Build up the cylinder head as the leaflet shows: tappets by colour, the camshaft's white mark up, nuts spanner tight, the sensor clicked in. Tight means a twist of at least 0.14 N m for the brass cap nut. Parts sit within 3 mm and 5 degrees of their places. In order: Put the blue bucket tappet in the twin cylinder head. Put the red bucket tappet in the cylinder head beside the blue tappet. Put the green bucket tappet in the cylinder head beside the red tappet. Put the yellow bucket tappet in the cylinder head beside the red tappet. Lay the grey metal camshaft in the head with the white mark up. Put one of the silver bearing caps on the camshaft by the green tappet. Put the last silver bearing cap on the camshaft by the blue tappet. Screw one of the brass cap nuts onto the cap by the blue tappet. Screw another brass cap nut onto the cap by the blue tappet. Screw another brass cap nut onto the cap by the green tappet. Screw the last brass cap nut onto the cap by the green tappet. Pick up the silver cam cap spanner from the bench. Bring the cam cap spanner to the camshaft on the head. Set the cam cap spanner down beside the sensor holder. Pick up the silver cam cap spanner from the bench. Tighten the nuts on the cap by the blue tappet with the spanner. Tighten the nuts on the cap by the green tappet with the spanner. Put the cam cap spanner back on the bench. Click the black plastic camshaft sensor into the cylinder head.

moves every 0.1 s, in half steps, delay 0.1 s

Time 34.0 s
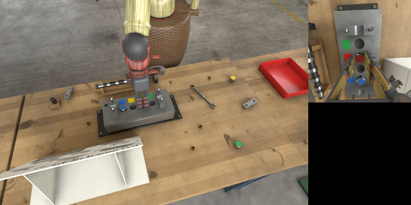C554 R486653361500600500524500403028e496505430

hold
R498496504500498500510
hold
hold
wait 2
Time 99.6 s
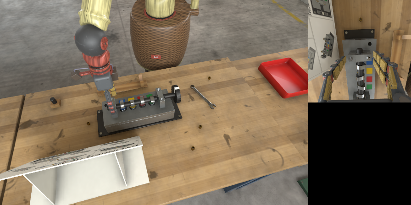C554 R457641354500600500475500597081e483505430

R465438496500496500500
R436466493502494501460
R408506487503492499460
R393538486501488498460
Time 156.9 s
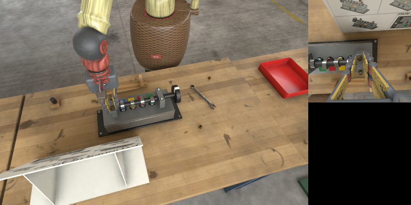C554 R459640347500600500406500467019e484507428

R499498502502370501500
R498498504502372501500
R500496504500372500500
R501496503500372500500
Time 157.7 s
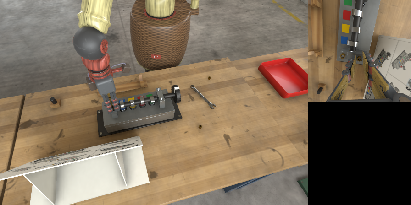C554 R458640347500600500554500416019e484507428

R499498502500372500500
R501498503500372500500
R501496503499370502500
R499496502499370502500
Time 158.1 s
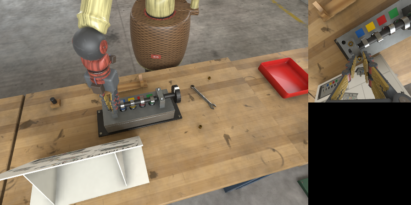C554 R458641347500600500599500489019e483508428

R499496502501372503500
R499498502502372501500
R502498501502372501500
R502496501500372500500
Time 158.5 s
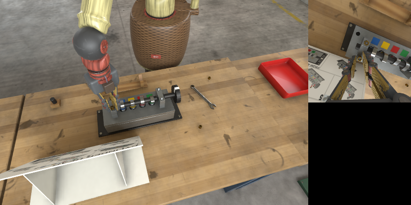C554 R458640347500600500570500571019e483508428

R502496501499372502500
R501496503499380502500
R500498504500396500500
R501496503500426500481
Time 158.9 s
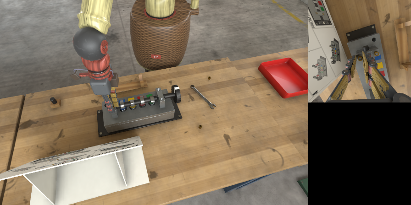C554 R459641347500600500490500600019e484508428

R499496502500462500500
hold
hold
hold
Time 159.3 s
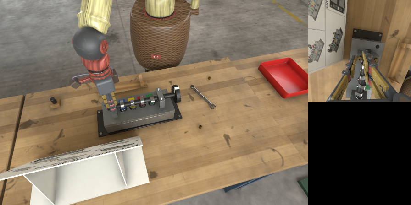C554 R459640347500600500458500591019e484508428

hold
hold
hold
hold
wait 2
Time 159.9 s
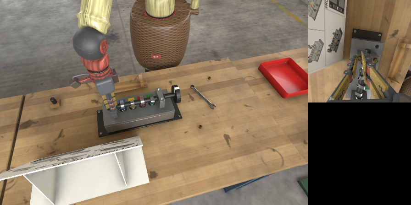C554 R458640347500600500458500591013e483508428

hold
R502496501500528500500
R502496501500574500500
R501496503498612499500
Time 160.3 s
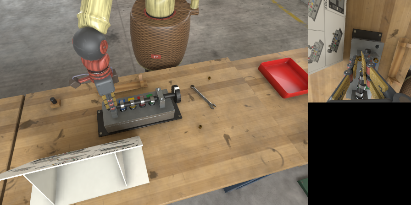C554 R458641347500600500463500593011e484508428

R501496503498626499500
R501496503498630499500
R501496503499628497500
R501496503499628497500
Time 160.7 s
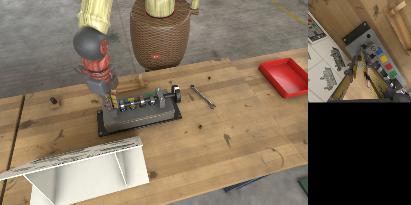C554 R458641347500600500543500590011e484508428

R501496503498628499500
R501496503498630499500
R502496501499630497500
R502496501499628497500
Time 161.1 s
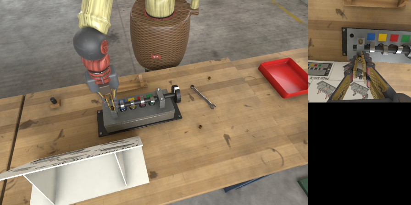C554 R458641347499600500597501522011e484508428

R502496501498628499500
R502496501498628499500
R502496501498628499500
R502496501496628498500
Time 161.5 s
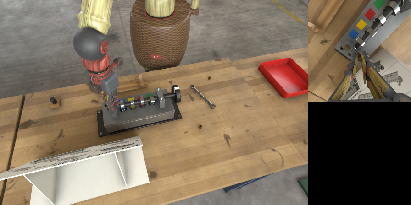C554 R458641347500600501578501438011e484508428

R502496501496630498500
R502496501496630498500
R502496501498628499500
R502496501498628499500
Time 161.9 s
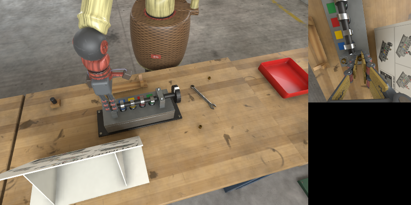C554 R458641348500600500500500400011e484508428

R502496501498628499500
R502496501498628499500
R502496501498628499500
R502496501498620499500
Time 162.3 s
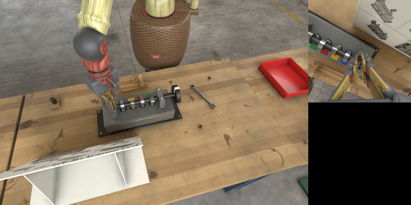C554 R459641347500600501422501437011e484508428

R502496501497606501500
R502496501497574501510
R502496501498536499508
R502496501498510499500
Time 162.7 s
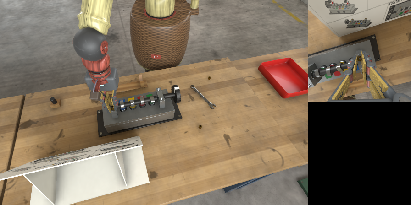C554 R459641347500600500400500505011e484508428

hold
hold
hold
R498498504500472500500
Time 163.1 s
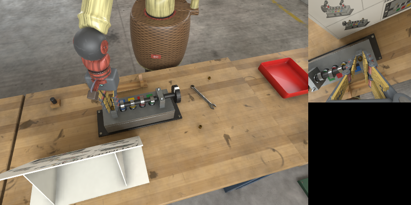C554 R459641347500600500400500509019e484508428

R498496504500426500500
R500496504502388501500
R501496503501374503500
R501498503499372502500
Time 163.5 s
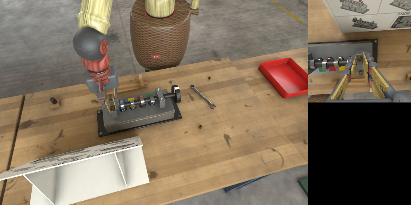C554 R459641347500600500406500467019e484508428

R499496502500372500500
R498496504502370501500
R499496502502370501500
R501498503500372500500
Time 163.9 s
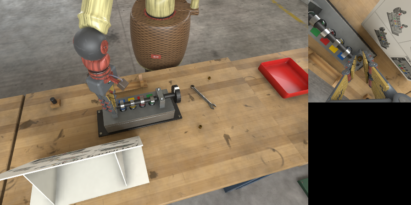C554 R459641347500600500478500402019e484508428

R499496502500372500500
R498496504500372500500
R499496502499372502500
R499498502499372502500
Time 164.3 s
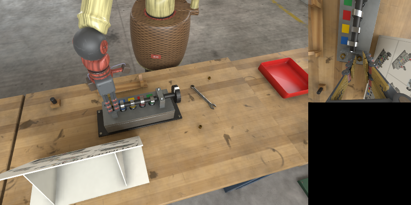C554 R458641347500600500554500416019e483508428

R501496503501370503500
R499496502502372501500
R500496500502372501500
R499498502500372500500
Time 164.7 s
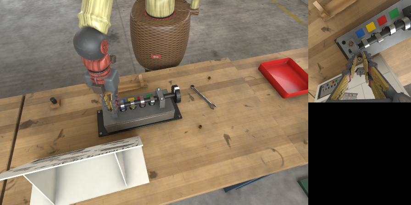C554 R458641347500600500599500489019e484508428

R501498503499370502500
R501496503499372502500
R502496501501372503500
R502496501502372501500
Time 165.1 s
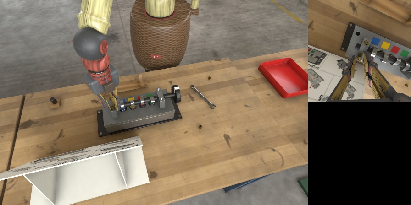C554 R458641347500600500570500571019e484508428

R501498503502372501500
R499496502500380500500
R499496502500396500500
R501496503500426500481
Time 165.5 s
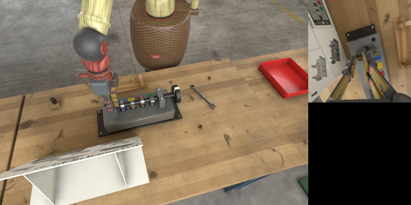C554 R459641347500600500491500600019e484508428

R501498503500462500500
hold
R499496502
hold
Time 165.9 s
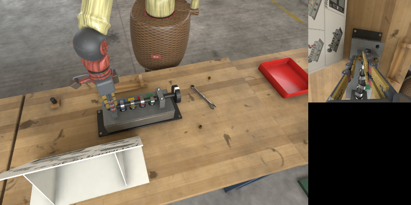C554 R459641347500600500458500591018e483508428

hold
hold
hold
hold
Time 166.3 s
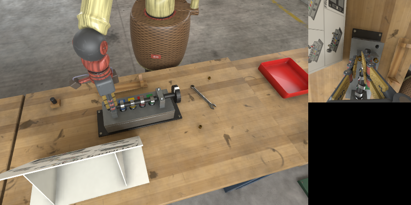C554 R459641347500600501458499591012e483508428

hold
R500496500497550501500
R500496500497600501500
R500496500498628499500
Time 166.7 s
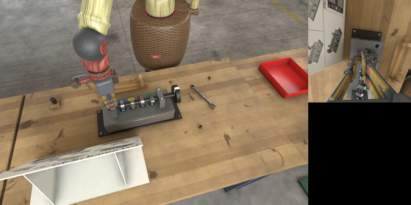C554 R459641347500600500468500595012e483508428

R500496500498628499500
R499496502498630499500
R499496502498630499500
R499496502498630499500
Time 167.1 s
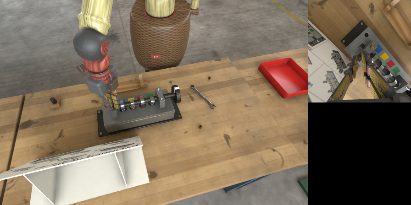C554 R458641347500600500553500585012e484508428

R501496503498628499500
R501496503498628499500
R501496503498628499500
R501496503498628499500
